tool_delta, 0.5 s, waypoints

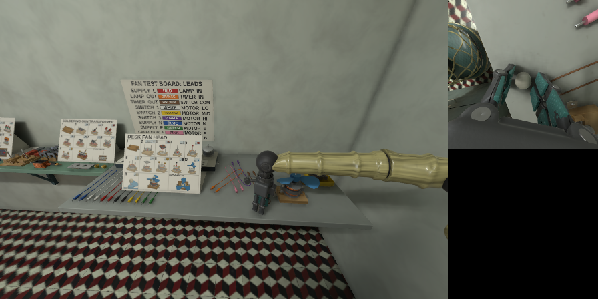R 165 534 489, 0 100 0, 55 0 83, 42. Base. Camera 559, 0 46 89, 100 0 0

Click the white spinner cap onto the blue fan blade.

R499500504500500500460 B500500500
